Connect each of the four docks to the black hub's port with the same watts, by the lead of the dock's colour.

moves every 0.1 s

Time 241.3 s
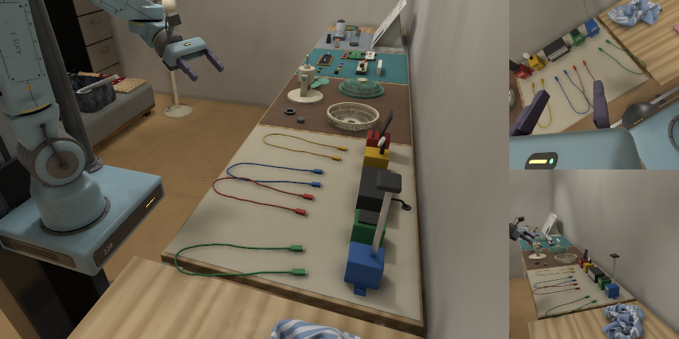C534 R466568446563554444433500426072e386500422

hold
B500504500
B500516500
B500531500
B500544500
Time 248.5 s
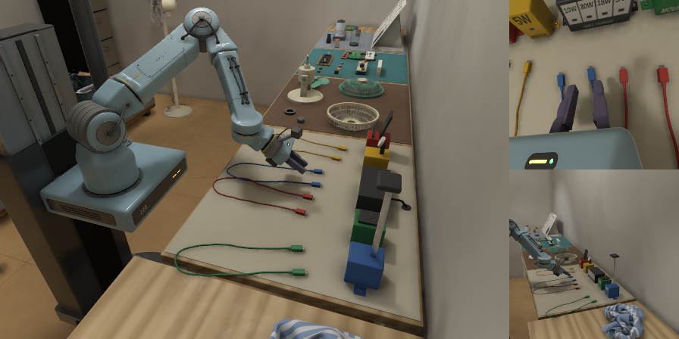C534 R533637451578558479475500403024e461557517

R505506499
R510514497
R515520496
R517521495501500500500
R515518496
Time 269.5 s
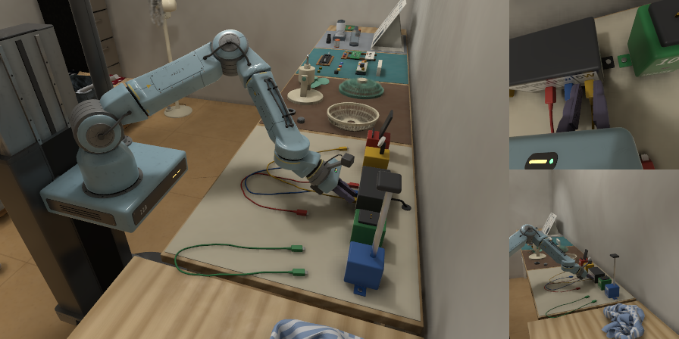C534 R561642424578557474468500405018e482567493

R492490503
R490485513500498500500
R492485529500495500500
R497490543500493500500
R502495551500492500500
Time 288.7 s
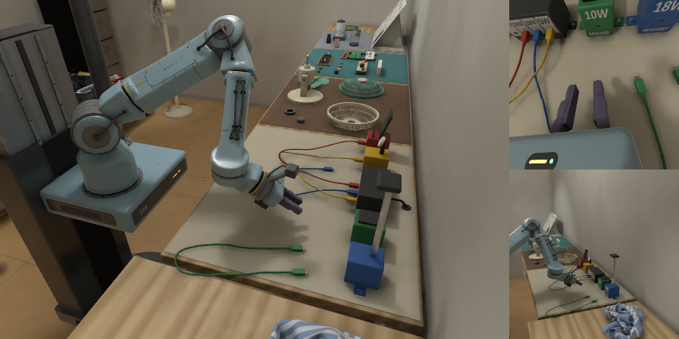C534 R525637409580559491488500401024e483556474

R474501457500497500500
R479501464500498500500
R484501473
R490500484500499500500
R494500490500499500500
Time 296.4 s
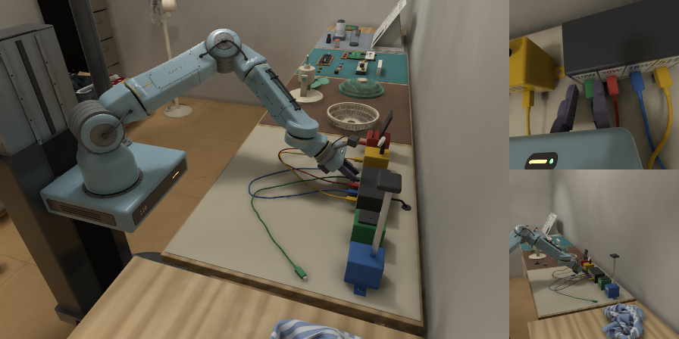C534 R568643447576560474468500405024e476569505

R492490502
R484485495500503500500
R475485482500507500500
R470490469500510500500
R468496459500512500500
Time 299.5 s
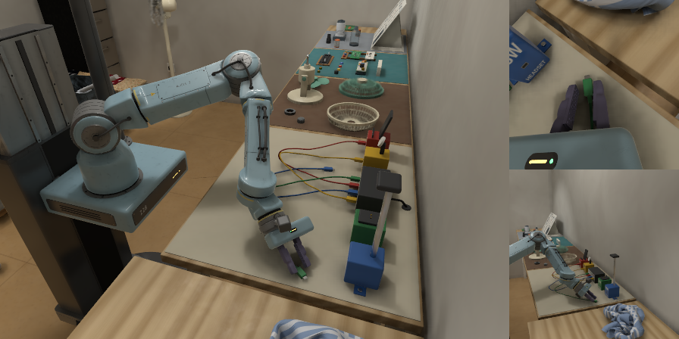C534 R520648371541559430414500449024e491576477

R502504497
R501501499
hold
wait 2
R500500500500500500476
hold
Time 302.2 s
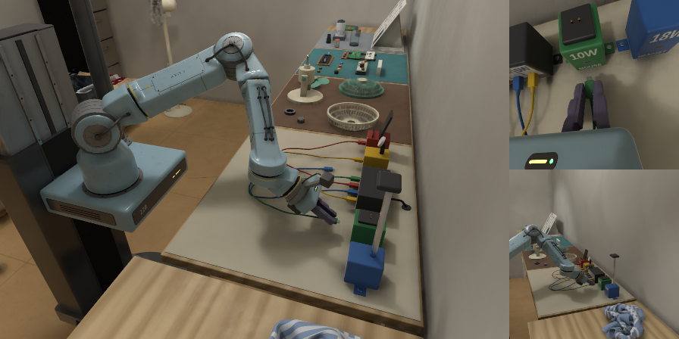C534 R544640402576559473467500406013e487568482

R509506497500500500500
R506502498
R503500499
hold
hold
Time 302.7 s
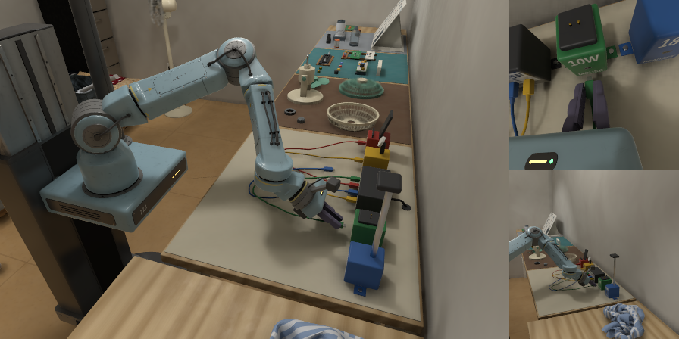C534 R548643401576559473467500406013e488569481

hold
R503500498
R506500497500499500500
R508500497
R508500497
R507500498
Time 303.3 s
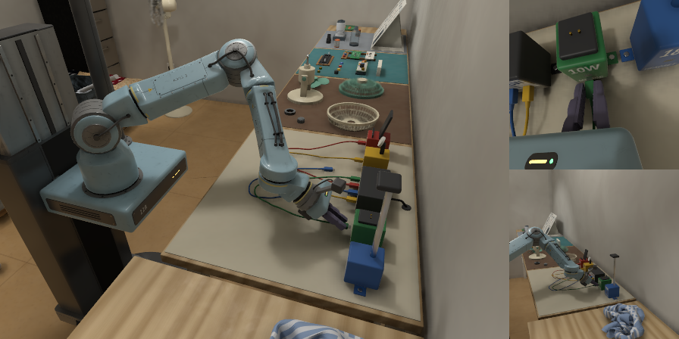C534 R550643400577559474468500405013e488570479

R506500498
R508500498
R510500497
R511500496
R511500496
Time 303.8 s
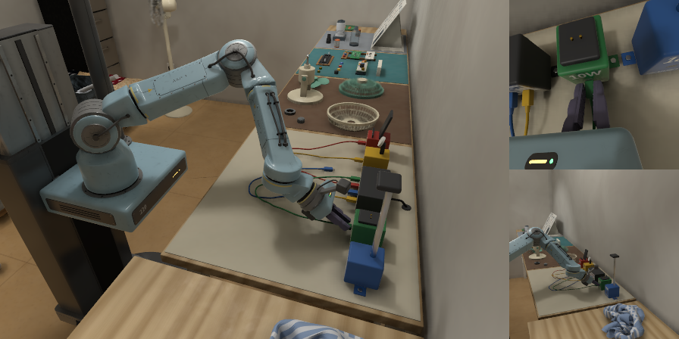C534 R553643399576560475468500405013e489570478

R509500497
R508499497
R504499498
R500499500
R499499500
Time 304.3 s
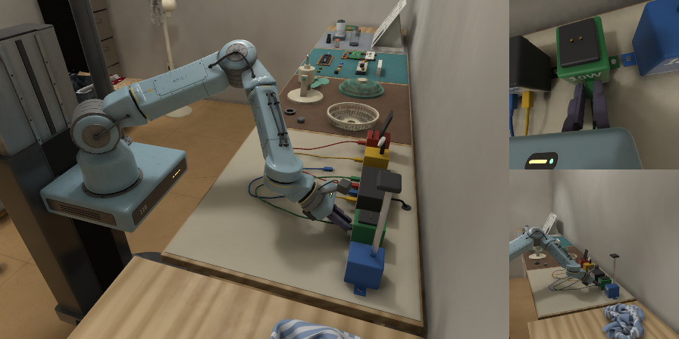C534 R553643400576559474468500405013e489570478

hold
hold
R499499500500500500511
hold
hold
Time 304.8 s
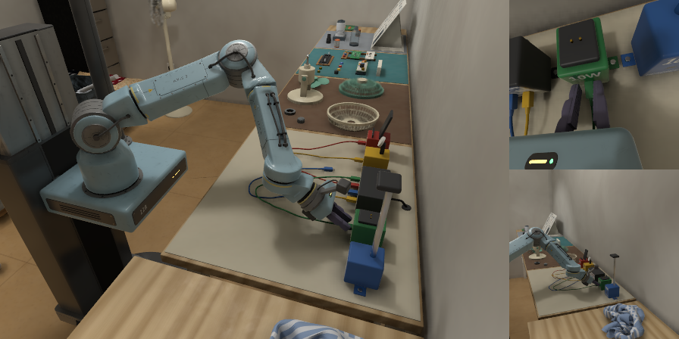C534 R552643399577559474468500405024e489570478

hold
R497497501
R492490502
R489485512
R489485527500498501500e486485524
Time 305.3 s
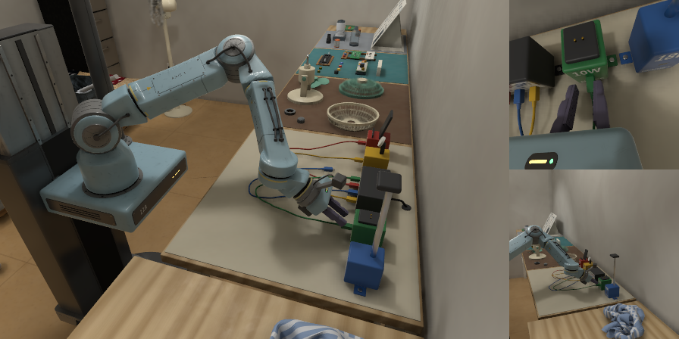C534 R549639401577559474468500405024e487566481

R491489541500497502500
R494496548500497502500
R497501552501497502500
R498502553501496502500
R498502552500496503500
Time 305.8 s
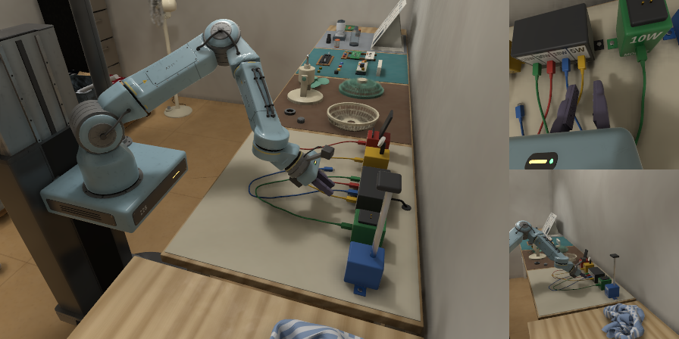C534 R546636427576562480474500403024e476561499

R498502553500496503500
R498502552501497502500
R497502553501497502500e476497529
R498502550501496502500e477497526
R498502547500496502500
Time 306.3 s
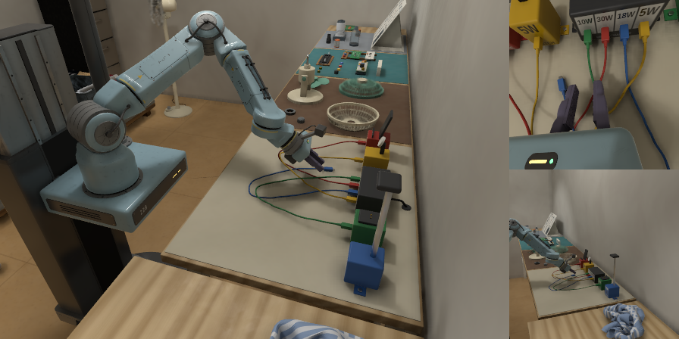C534 R545638456574565485481500402024e464558515

R499501537500497502500
R499500528
R499500517501499501500
R500501511
R500500504
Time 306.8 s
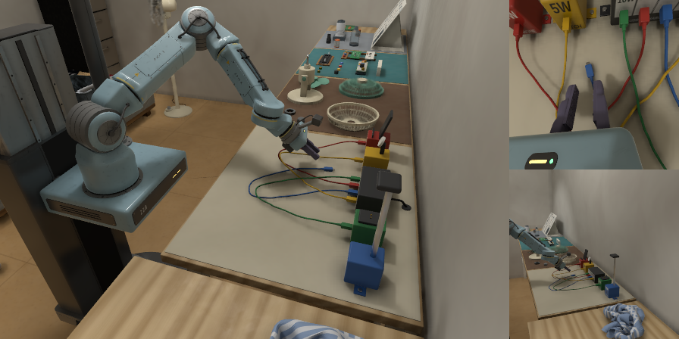C534 R545638469573567488484500401024e457557520

R500500501
hold
hold
hold
R506506499500498500500
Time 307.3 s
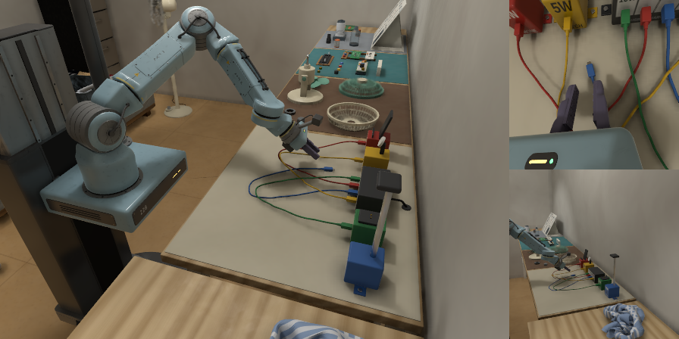C534 R545638470573567489484500401024e457557520

R512513497500496500500
R516518496500494500500
R518520497500494500500
R516518497500496500500
R511513498
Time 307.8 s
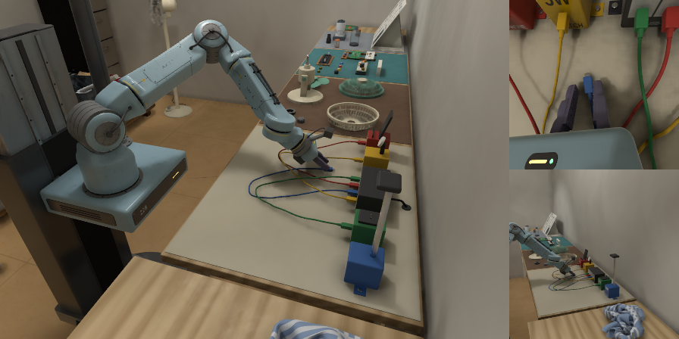C534 R553647468574567495493500400024e466565517

R506507500
R503503500
R501501500
hold
hold
R500501500500500500476
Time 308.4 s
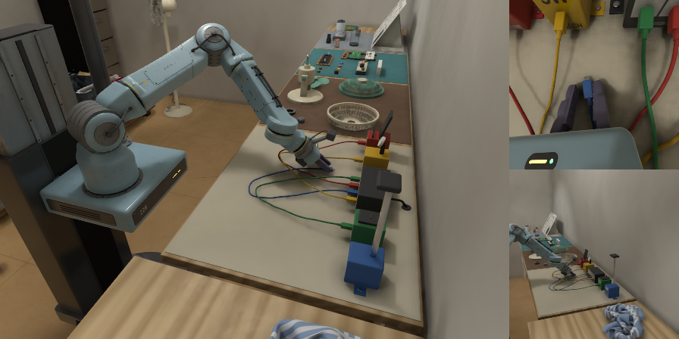C534 R554649468574567495493500400024e468567516

hold
R500500500
hold
hold
hold
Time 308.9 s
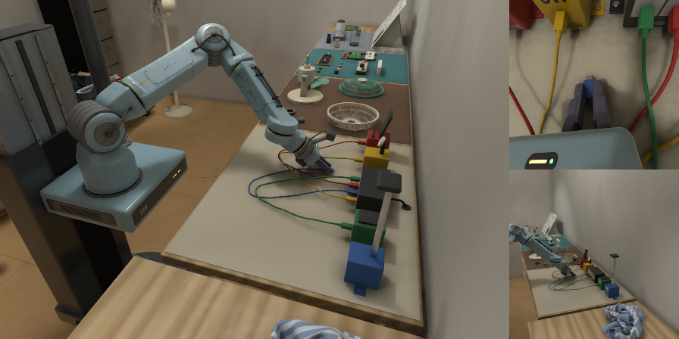C534 R554649468574567495493500400013e468568516

R499496497
R498489492
R497480483500501500500
R495471473500502500500
R492470463500503500500
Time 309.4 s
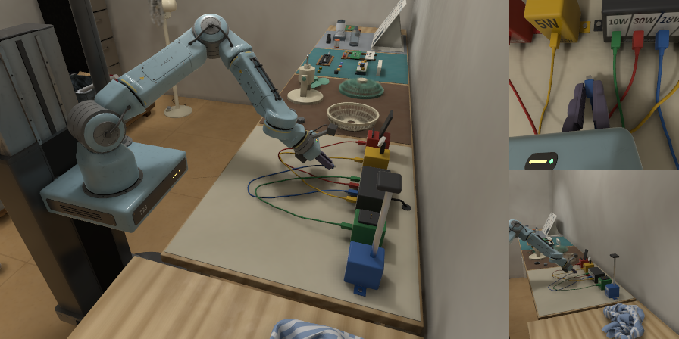C534 R553639459574567493491500400013e467560512

R489478455500504500500e506483480
R488489451500505500500
R488495448500506500500
R488499448500506500500
R488500447500505500500
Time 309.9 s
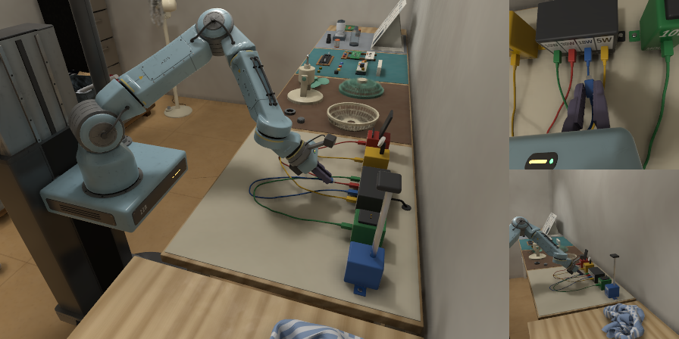C534 R547634435573567487482500402013e473555499

R487500447500505500500
R487500447500505500500
R488500449500505500500e515504469
R488500448500506500500
R488500449500505500500
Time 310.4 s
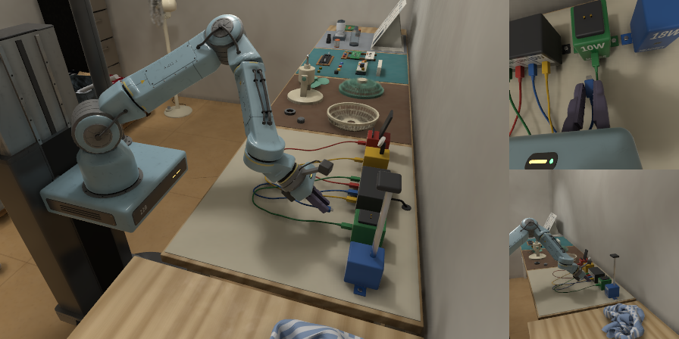C534 R539634403571567479471500404013e482556481

R487500447500505500500
R488502449500504500500
R489504450
R493509460
R500517474e511520478
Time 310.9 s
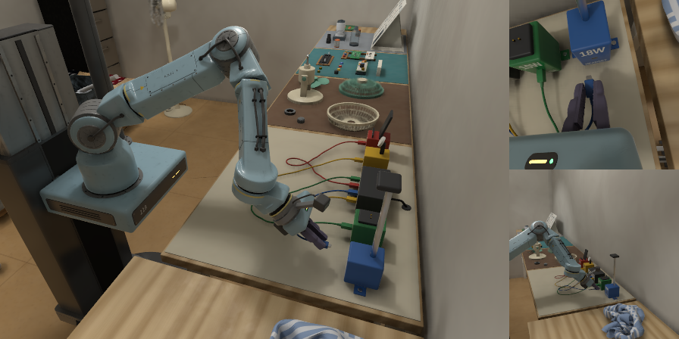C534 R534637378570567476467500405013e487558460

R507520487e510522490
R510514494e506515495
R509505497e503507497
R506501498e501502499
R504500498
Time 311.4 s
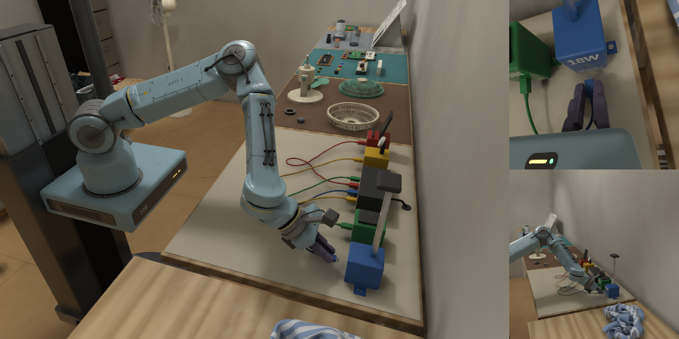C534 R538642375570567476467500405013e490565456

hold
hold
hold
R503500500499500499500
R506501498498500497500
R507501498
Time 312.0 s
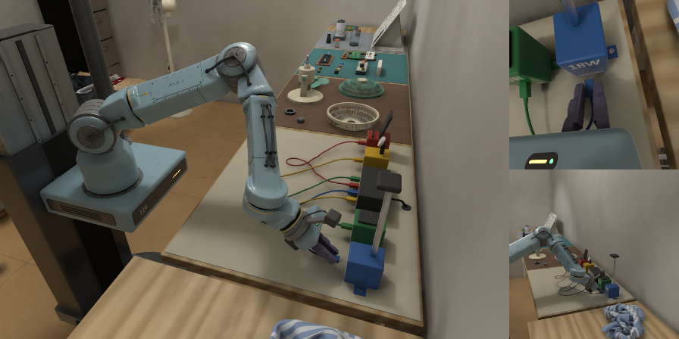C534 R540643375572565475467500405013e491566456

R507500497
R507500498
R506500498
R507500498
R509500497
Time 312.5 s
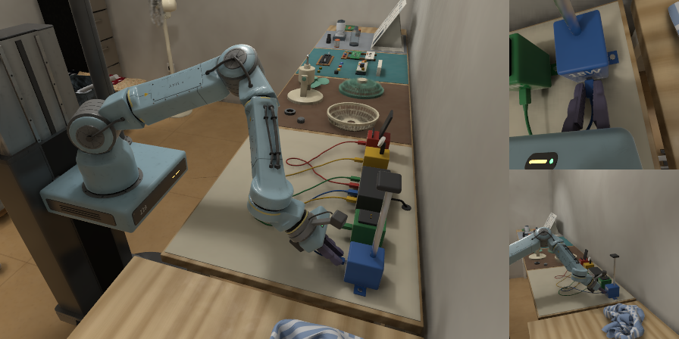C534 R542643374571565475468500405013e491567455

R510500497
R511500496
R511500496
R508500497
R504500499
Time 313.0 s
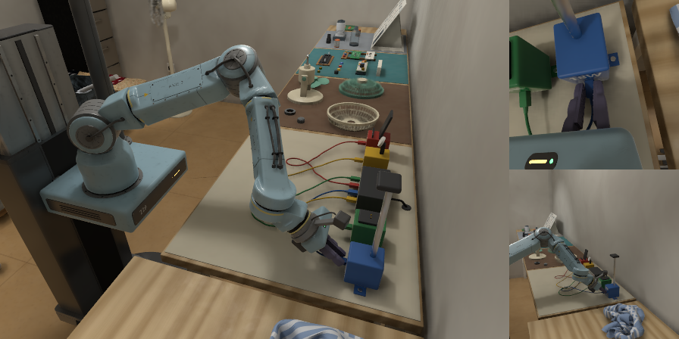C534 R543643374571566476468500405013e491568454

R500500500
R499500501
hold
hold
R499500500500500500511
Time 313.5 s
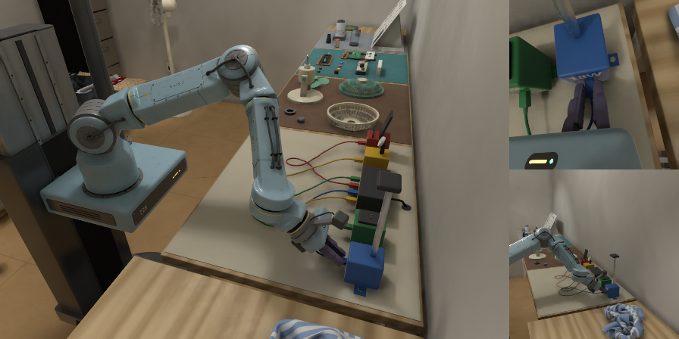C534 R543643374572564475467499406013e491568455

hold
hold
hold
R497496501
R492488503
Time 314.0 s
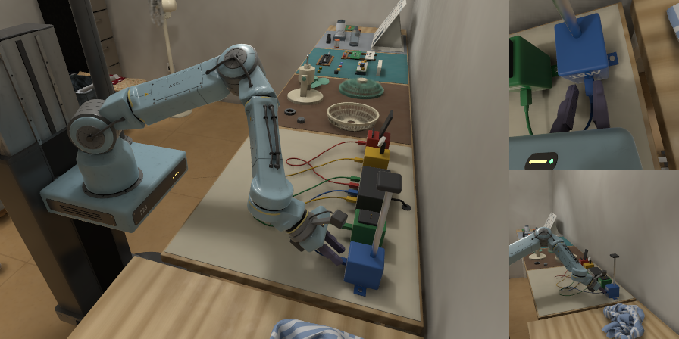C534 R542642374572564475467499406024e491567455

R484477505500500499500
R475467507500500498500
R469461509499500496500
R468460511498500495500e481465514
R472464510498500495500e481469512
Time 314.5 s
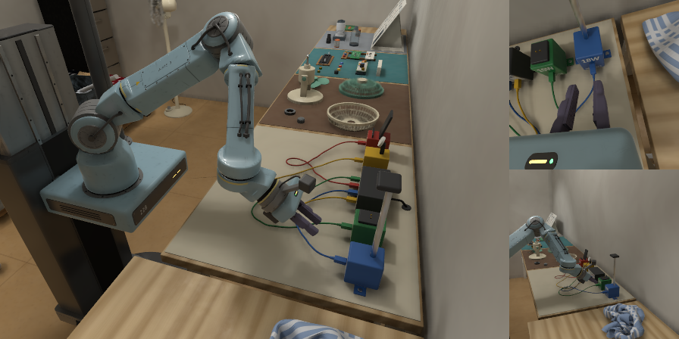C534 R527622379576559473467500406024e483551460

R478472508499500496500e484476509
R486482505500500497500
R493490503
R497495501
R499499500499500500500
